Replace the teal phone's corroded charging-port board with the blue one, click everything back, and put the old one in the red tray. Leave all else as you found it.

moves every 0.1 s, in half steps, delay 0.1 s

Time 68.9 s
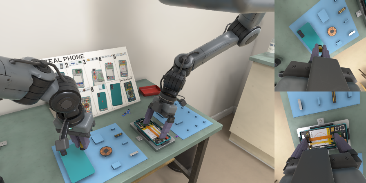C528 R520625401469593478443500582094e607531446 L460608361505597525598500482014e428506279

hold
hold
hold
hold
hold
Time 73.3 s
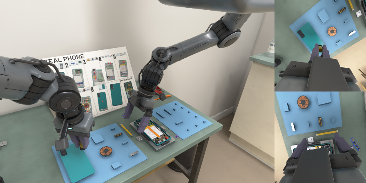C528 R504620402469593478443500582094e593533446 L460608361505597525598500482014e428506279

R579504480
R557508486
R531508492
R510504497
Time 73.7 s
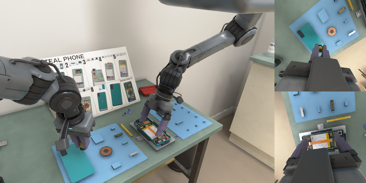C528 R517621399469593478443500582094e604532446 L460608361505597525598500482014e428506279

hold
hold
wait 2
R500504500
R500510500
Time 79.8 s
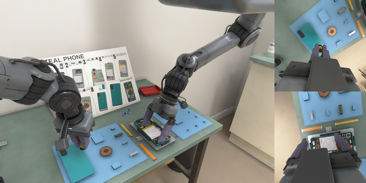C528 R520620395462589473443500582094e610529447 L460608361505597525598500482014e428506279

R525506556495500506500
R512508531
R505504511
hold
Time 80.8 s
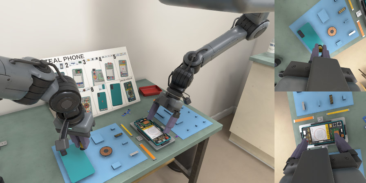C528 R524622403459586471443500582094e615526449 L460608361505597525598500482014e428506279

R497516500
R500512500
R503508500
hold
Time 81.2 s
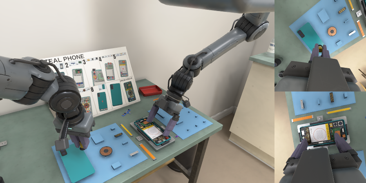C528 R523624403458586471443500582094e614527448 L460608361505597525598500482014e428506279

hold
hold
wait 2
R500504500499502498492
hold
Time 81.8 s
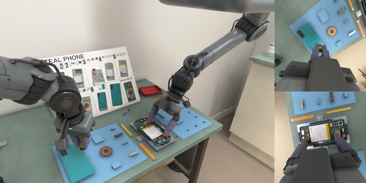C528 R523624403458586471443499582094e614527448 L460608361505597525598500482014e428506279

hold
hold
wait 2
R500504500500498500496
hold
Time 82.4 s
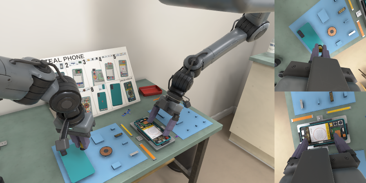C528 R523624403458586471443500582090e615527448 L460608361505597525598500482014e428506279

hold
R500500500
R500496500
R500484500
R500474500
R498476501
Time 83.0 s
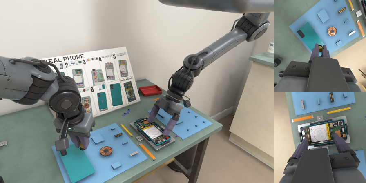C528 R523623403459586471443500582090e615526448 L460608360505597525598500482014e428506279

R500480500
R500488500
hold
hold
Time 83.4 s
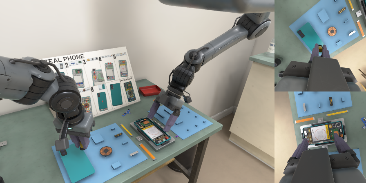C528 R524619403459586471443500582090e616525449 L460608361505597525598500482014e428506279

hold
R499500516500502500509
R496500535
R492500560
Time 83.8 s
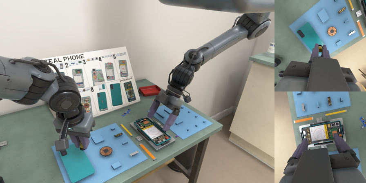C528 R523619407458586471444500583090e616524450 L460608360505597525598500482014e428506279

R490504579
R490512581e486484522
R492522570e483490517
R496532545
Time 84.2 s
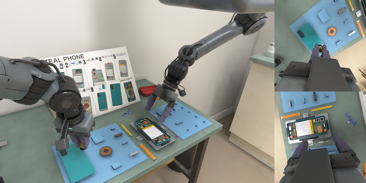C528 R521621422458586471443500582090e614521453 L460608361505597525598500482014e428506279

R498538521
R499534506
R500526500
R500516500
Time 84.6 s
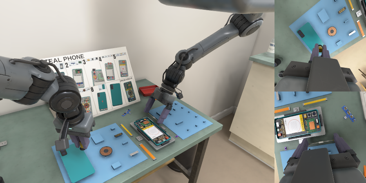C528 R521628426458586471443500582090e611523453 L460608360505597525598500482014e428506279

R501508502
hold
hold
R500502500500500500510 L516500505
L535500514
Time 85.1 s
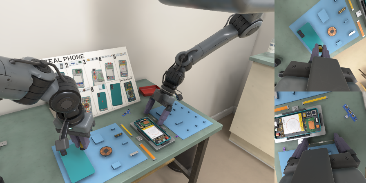C528 R521629426458586471443500582090e610524453 L460608361505597525598500482014e428507279

R500498500 L559500524
R501492502 L578500533
R501484502 L590500536
R501478502 L593500539
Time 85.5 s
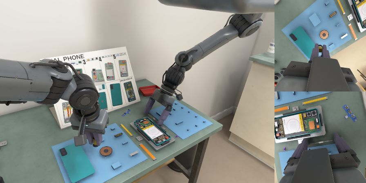C528 R521628426458586471443500582094e610524453 L472608365505597525598500482014e433515282

R500480500 L591500538
R499484498 L591500538
R500492500 L591500538
L593500539e534548554
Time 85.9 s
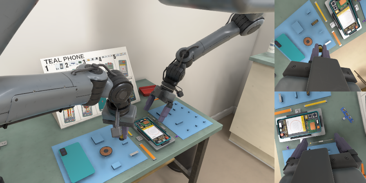C528 R521624426458586471443500582094e612522454 L492608374505597525598500482014e445530288

L591500538e525542566
L586506537e522538575
L578522533
L566538526
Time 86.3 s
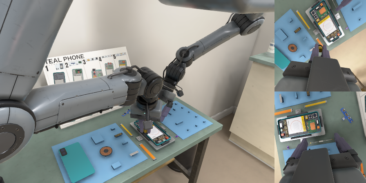C528 R521624426458586471443500582094e612522454 L515609383505597525598500482014e452541306

L545540517
L527532510
L512518503
hold
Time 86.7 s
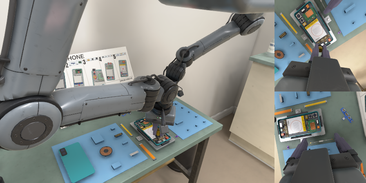C528 R521624426458586471443500582094e612522454 L524617387505597525598500482014e456544314

hold
L500500500
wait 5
L498500501
hold
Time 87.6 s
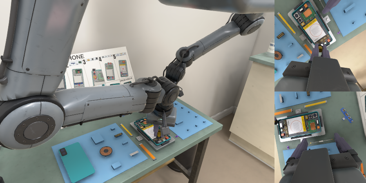C528 R521624426458586471443500582094e612522454 L524617387505597525598500482014e456544313

L499500498
hold
hold
L500510503
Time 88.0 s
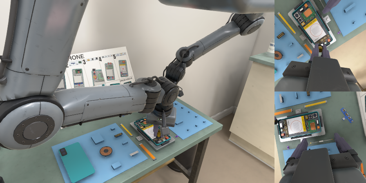C528 R521624426458586471443500582094e612522454 L523617387505597525598500482014e456544313

L500520503
L501524502
L500522500
L500516500
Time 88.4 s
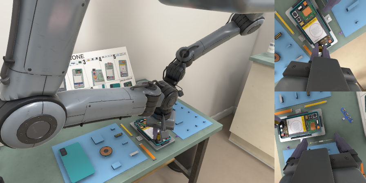C528 R521624426458586471443500582094e612522454 L523622387505597525598500482014e456545314

L500512500
hold
hold
L502500499
L502490499
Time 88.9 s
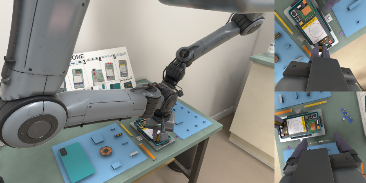C528 R521624426458586471443500582094e612522454 L523623387505597525598500482014e456545315

L502462499
L499440498
L498456501
hold
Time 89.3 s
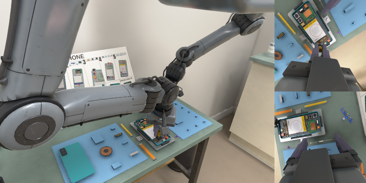C528 R521624426458586471443500582094e612522454 L524615387505597525598500482014e456544313

hold
hold
L499500498
hold
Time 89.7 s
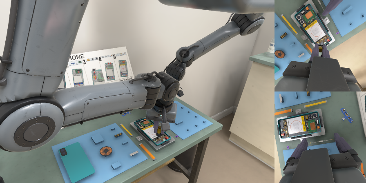C528 R521624427458586471443500582094e612522454 L523614387505597525598500482014e456544312

R500500500500500500460 L497500500
R500500500500500500460 L484500492
R500498497500502500460 L464500481
R499486488 L439500467
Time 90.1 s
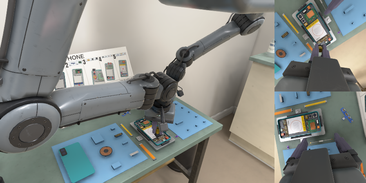C528 R521624426458586471444500583094e612522454 L520614385505597525598500482014e454542309

R502476479500506500500 L418502458e449460443
R502472469500518500460 L409500452e444450439
R500474463500532500469 L407500454
R502484462500548500500 L413510452
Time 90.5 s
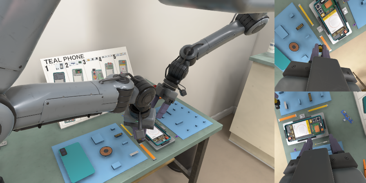C528 R521619421455586476452500588051e616521453 L503613377505597525598500482014e445535299

R504494465500558500500 L419518460
R503500466500560500500e526524457 L442522471
R502502469500560500500e516530454 L465524483
R504500468500560500500e513536446 L485516493
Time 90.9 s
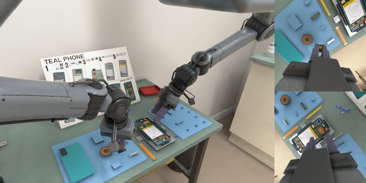C528 R521617414450586496493501600042e623525445 L488617369505597525598500482014e437525290

R505500466500562500500e505542439
R505500466501562502500e492546434
R507500465501560502500e477550430
R508502467502560499500e462552427
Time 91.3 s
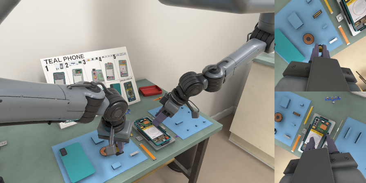C528 R523617405454586521544502590042e623537429 L487619368505597525598500482014e436525290

R508504467502560499500e445552421
R507506463502558499500
R507510463502550499500
R505516469502534499500
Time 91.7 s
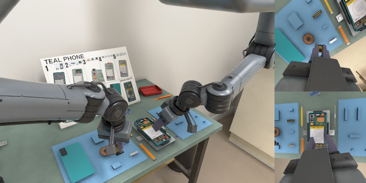C528 R525618398466587536574502567042e614544416 L487619368505597525598500482014e437524290

R503518480502518499500
R501510492503508500500
hold
hold
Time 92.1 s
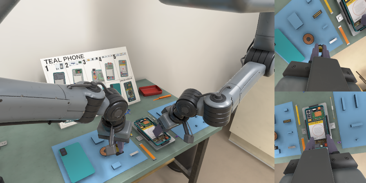C528 R526621395471587541582501557042e608548405 L487619368505597525598500482014e437524290

hold
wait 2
R498506501
R498510501500498500500
R500512503
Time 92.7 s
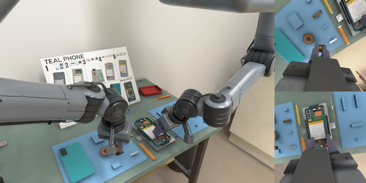C528 R525621395471586541582501557042e608548405 L487619368505597525598500482014e437524290

R501514504500498497500
R500512503
R497506500500500500500
hold
